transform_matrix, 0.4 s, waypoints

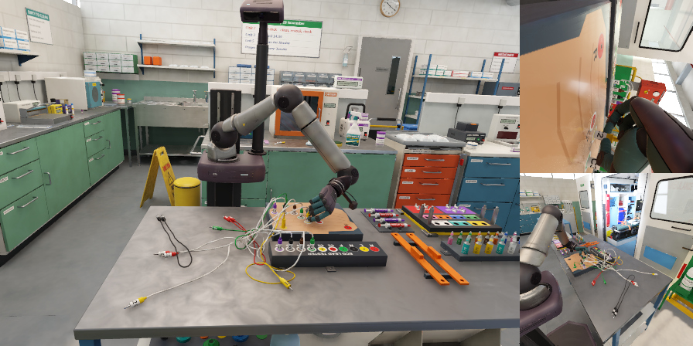R 442 290 54, 0 -84 -54, 100 -4 7, 1, tips 17 35 106, 19 56 109, 6 46 62, -10 44 55, -22 42 51. Base. Camera 1384 43 506, -95 9 -30, 7 100 5
matrix: 0.084 0.996 0.002 0.442 0.542 -0.044 -0.839 0.290 -0.836 0.071 -0.544 0.054; gripper: 0.001; thumb: 0.017 0.035 0.106; index: 0.019 0.056 0.109; middle: 0.006 0.046 0.062; ring: -0.010 0.044 0.055; little: -0.022 0.042 0.051
base: 0.000 0.000 0.000

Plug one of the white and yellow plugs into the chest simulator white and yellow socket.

matrix: 0.086 0.996 0.004 0.443 0.543 -0.044 -0.838 0.295 -0.835 0.074 -0.545 0.063; gripper: 0.002; thumb: 0.016 0.033 0.107; index: 0.018 0.058 0.109; middle: 0.006 0.045 0.062; ring: -0.010 0.044 0.056
